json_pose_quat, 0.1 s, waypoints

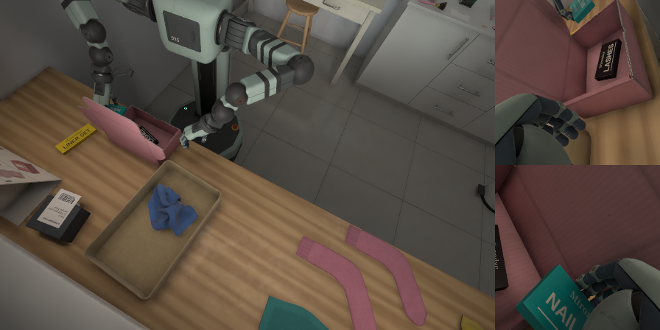R 465 -143 855, -1 0 -100, 98 20 -1, 52, tips 13 6 105, 18 70 105, 4 71 105, -11 70 102. L 460 200 867, 0 0 -100, -49 87 0, 44, tips 12 -11 104, 18 -67 105, 3 -67 105, -10 -68 102. Base. Camera 881 473 1664, -45 -7 -89, -35 93 11
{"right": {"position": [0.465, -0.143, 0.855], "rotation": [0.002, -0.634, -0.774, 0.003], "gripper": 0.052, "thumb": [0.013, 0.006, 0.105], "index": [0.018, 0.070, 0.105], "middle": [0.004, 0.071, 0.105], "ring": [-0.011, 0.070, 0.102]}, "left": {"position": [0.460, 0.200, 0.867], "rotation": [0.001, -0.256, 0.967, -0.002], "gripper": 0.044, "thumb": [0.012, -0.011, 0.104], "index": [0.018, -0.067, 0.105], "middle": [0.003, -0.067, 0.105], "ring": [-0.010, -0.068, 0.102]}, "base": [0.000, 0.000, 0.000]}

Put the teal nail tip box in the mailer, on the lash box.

{"right": {"position": [0.469, -0.068, 0.855], "rotation": [0.002, -0.694, -0.720, 0.004], "gripper": 0.037, "thumb": [0.014, 0.028, 0.102], "index": [0.018, 0.058, 0.104], "middle": [0.004, 0.064, 0.105], "ring": [-0.011, 0.067, 0.101]}, "left": {"position": [0.460, 0.200, 0.866], "rotation": [0.004, -0.253, 0.967, -0.002], "index": [0.017, -0.067, 0.105], "ring": [-0.010, -0.069, 0.102]}, "base": [0.000, -0.001, 0.000]}
